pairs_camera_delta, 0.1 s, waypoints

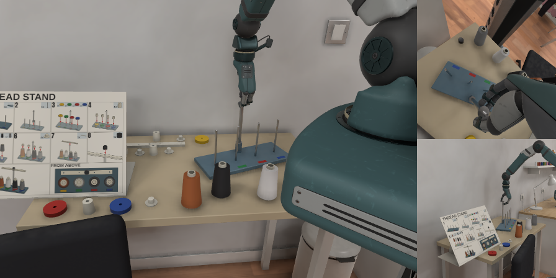R 114 -135 981, -10 45 89, 8 89 -45, 21, tips 15 26 125, 24 63 126, 6 62 127. Base. Camera 1309, 3 -90 -44

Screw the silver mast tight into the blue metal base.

position x=+0 y=-1 z=+3 rotation rx=+0.2 ry=+0.8 rz=+0.5 grip=-15 thumb thumb_x=+0 thumb_y=+1 thumb_z=+0 index index_x=+0 index_y=+0 index_z=+0 middle middle_x=+1 middle_y=-11 middle_z=-2 | base forward=+1 left=+0 turn_left=+0.0
